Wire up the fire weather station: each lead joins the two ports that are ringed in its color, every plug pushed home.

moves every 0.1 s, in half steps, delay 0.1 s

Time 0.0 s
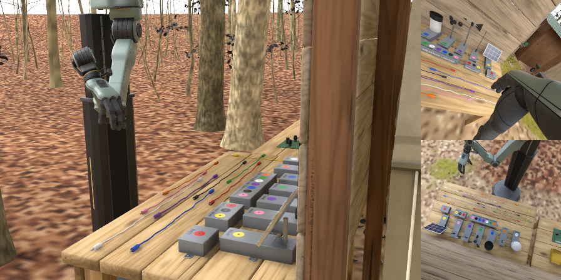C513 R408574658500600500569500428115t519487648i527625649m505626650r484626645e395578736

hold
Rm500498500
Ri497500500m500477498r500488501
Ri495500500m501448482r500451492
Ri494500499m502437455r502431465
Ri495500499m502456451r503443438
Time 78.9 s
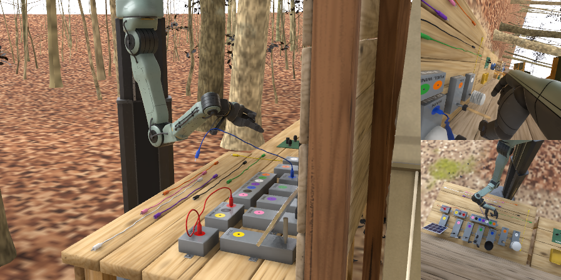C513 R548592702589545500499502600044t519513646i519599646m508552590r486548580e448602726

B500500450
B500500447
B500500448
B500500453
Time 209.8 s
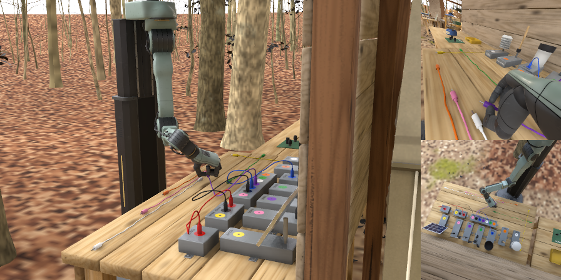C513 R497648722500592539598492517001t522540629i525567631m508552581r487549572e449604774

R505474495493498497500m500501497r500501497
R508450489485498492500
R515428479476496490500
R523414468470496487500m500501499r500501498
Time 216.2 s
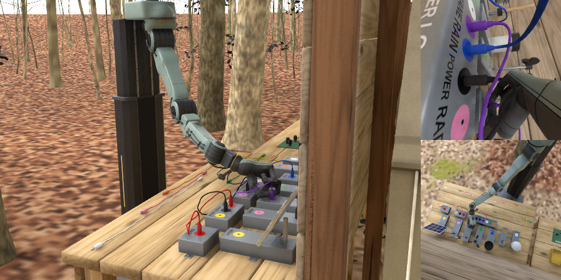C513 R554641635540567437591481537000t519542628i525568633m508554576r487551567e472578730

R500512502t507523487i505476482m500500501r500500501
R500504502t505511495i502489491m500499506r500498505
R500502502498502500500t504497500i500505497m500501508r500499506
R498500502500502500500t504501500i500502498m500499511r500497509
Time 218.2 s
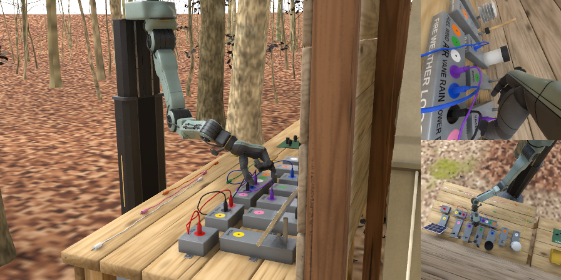C513 R547629651533580450593482533044t519514646i519600647m508553590r487549580e466590744

R500484500t500499500e502482498
R500468500e500464500
R500456502e500456500
R500454502e500458500
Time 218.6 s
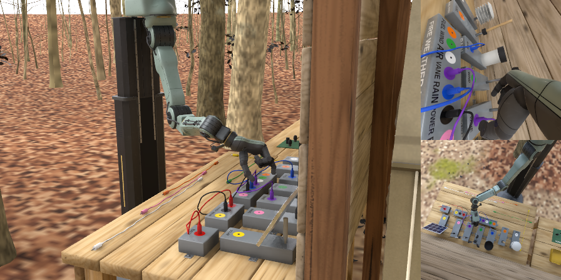C513 R547624651533580450593482533044t519513646i519600647m508553590r487549580e466586744

R500460500e500460500
R500474500e500466500
R500490500
hold
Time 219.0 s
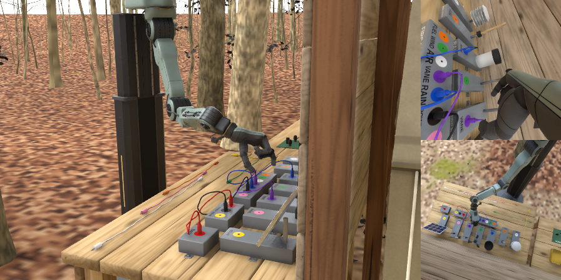C513 R547617651533580450593482533044t519513646i519600647m508553590r487549580e466577744

hold
hold
R498474500i500499499
R494446503t500503496i500496493
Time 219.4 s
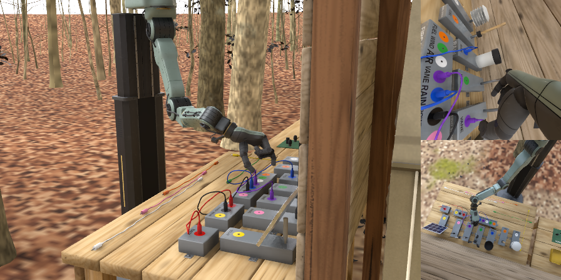C513 R547616651533580451593482533044t519513646i519600647m508553590r487549580e466577744

R482424513t501507489i501493488
R466418526t503509484i503492486
R446434541t502510488i502491491
R431460553t502510494i502491496
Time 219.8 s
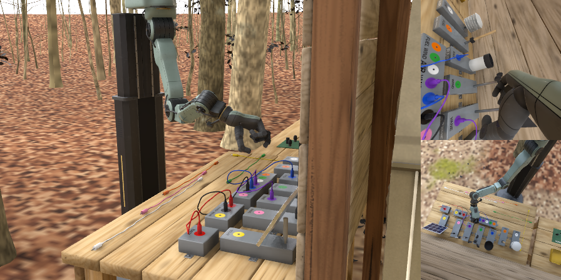C513 R541600655533580450593482533030t521522632i522590632m508553590r487549580e464578746

R423490563504500501500t501509499i501494500
R421512565512504502500i500495500
R425526562529510504500t500504500i500496500
R428534560545516503500t500500499
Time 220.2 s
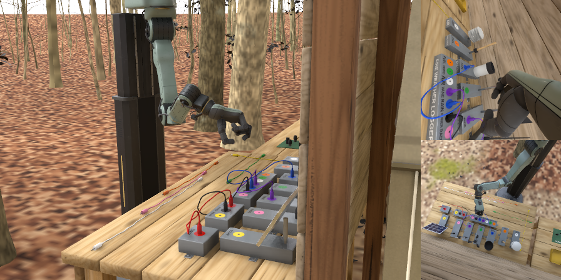C513 R524599669531583454594481529016t522532629i523581630m508553590r487549580e456585757

R432542557553520504500t500501499
R434550555556520506500t500498500i500498500
R436554557556518506500t500502499i501496499m500500497r500500497
R438556556556520506500t500499500i500501500m499500500r500499500
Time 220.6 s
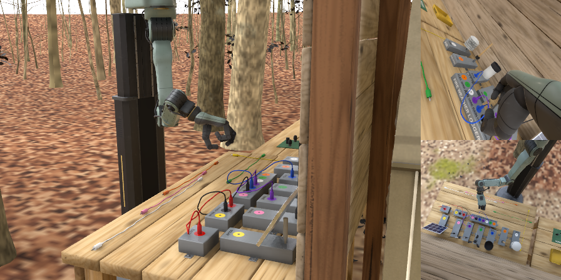C513 R509608683525596485597475507014t522532629i523578630m508553589r487549580e451588764

R440560556556520506500t500501500i500502500m500500501r500500501
R442564556555520504500
R444566553554520506500
R445568553554518506500
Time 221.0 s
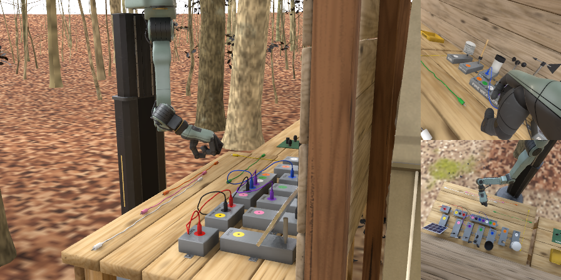C513 R496622698524595522596480482014t522533628i523579630m508553590r487549580e447590770

R448570555549518504500
R453570552543516503500
R464562544525508504500
R476548530509502503500
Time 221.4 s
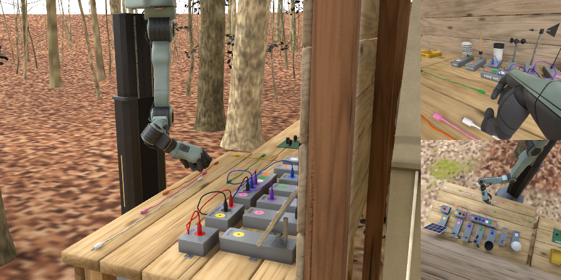C513 R486637711527582550593491464014t522533628i523579630m508553590r487549580e444591774

R488526516
R497508505
hold
hold
R506510513
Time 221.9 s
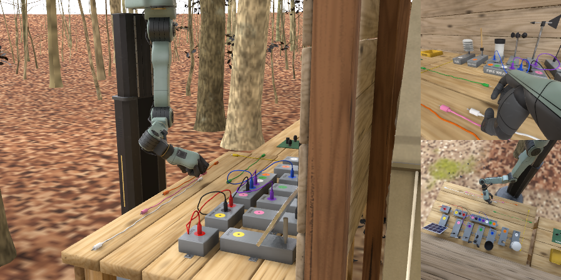C513 R484641714527582551593492464014t522533628i523579630m508553590r487549580e443592777

R510522527
R514534540500502500500
R515540544
R511536535
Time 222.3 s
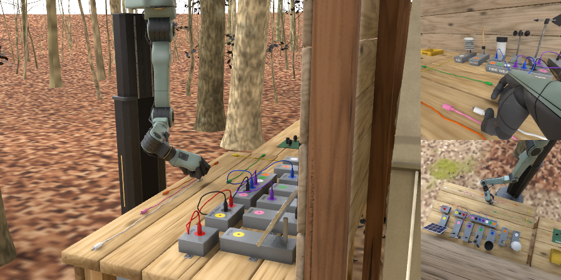C513 R486646719527582551593492464014t522533628i523579630m508553590r487549580e444592782

R507528521
R504522512
R503516506t500501500i500499500
R500508502t500505500i500495500
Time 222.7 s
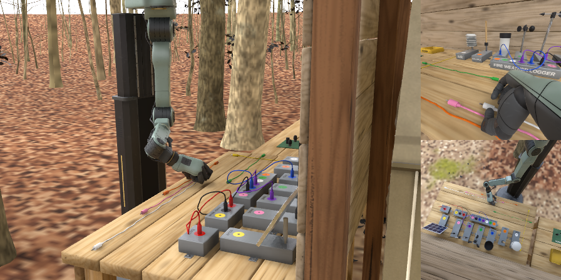C513 R488653725527582551593492463014t522533628i523579630m508553590r487549580e444593786

R500504500
Ri501495500
R500502500i501495500
Ri501495500
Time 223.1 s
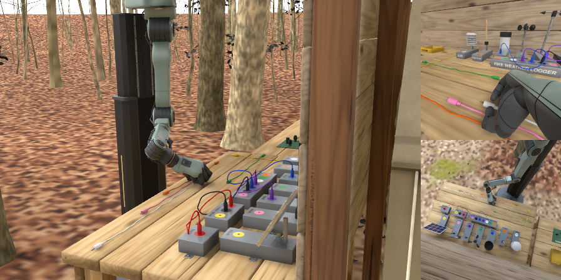C513 R488654725527582551593492463007t523538629i524574630m508553590r487549580e444593786

Rt499502500i500495500
Rt499503500i500495500
Rt499504500i500495500
Rt500504500i500500501
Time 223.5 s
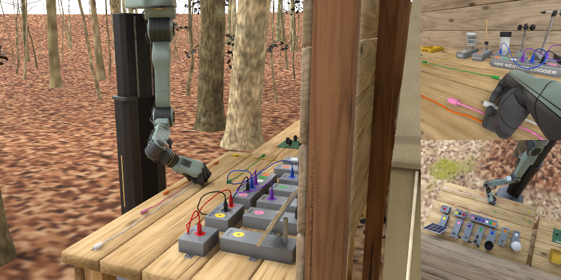C513 R488654725527582551593492463002t522539629i524568631m508553590r487549580e444593786

R500500500t500503498i500497498m500500499r500500499
R500494500t501507497i502492496m500499496r500500496
R502486500t501510495i502489494
R502474500m500500496r500500496
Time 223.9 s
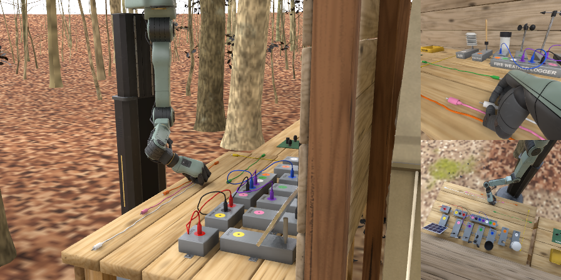C513 R488654725527582551593492463000t522541629i525568631m508553588r487549578e444593787

R500468500t500507497i501492496m500500496r500500497
R500478502t500505498i501495497m500500496r500500497
R500492500m500500496r500500497
Rm500500496r500501497
